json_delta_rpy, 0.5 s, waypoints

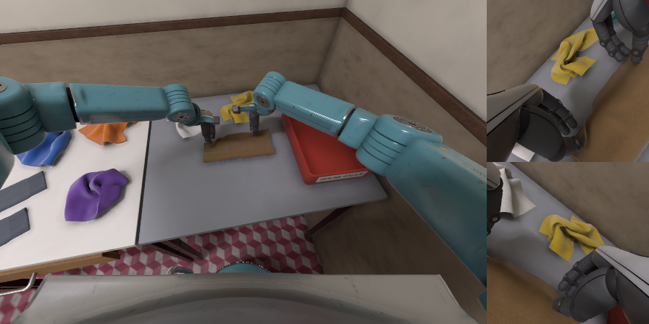R 604 -39 51, -19 4 -98, 98 5 -19, 12, tips 15 34 124, 21 61 125, 4 61 125. L 569 116 48, -17 -9 -98, -98 7 17, 14, tips 15 -33 124, 21 -62 125, 4 -62 125. Base. Head 0 57. Camera 143 0 555, 54 0 -84, 0 -100 0

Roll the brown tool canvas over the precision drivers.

{"right": {"position": {"x": 4.5, "y": 0.6, "z": 16.0}, "rotation": {"roll": 0.5, "pitch": -4.5, "yaw": 0.0}, "grip": 0.31, "thumb": {"thumb_x": -0.1, "thumb_y": -9.3, "thumb_z": 0.1}, "index": {"index_x": 0.0, "index_y": 8.2, "index_z": 0.1}, "middle": {"middle_x": 0.0, "middle_y": 8.4, "middle_z": 0.0}}, "left": {"position": {"x": 5.9, "y": 0.7, "z": 16.0}, "rotation": {"roll": 0.5, "pitch": -4.5, "yaw": 0.0}, "grip": 0.31, "thumb": {"thumb_x": -0.1, "thumb_y": 9.1, "thumb_z": 0.0}, "index": {"index_x": 0.0, "index_y": -8.4, "index_z": 0.0}, "middle": {"middle_x": 0.0, "middle_y": -7.9, "middle_z": -0.1}}, "base": {"forward": 0.0, "left": -0.1, "turn_left": 0.0}}
